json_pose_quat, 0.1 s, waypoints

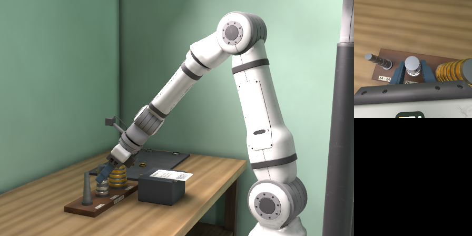R 579 -64 76, 61 14 -78, 23 -97 0, 34. Base. Camera -77 1003 465, 36 -92 -17, -93 -37 2
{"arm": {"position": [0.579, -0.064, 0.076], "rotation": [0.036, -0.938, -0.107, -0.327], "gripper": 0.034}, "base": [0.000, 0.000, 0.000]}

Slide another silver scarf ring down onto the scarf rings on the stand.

{"arm": {"position": [0.579, -0.064, 0.072], "rotation": [0.038, -0.933, -0.107, -0.341], "gripper": 0.027}, "base": [0.001, 0.000, 0.000]}
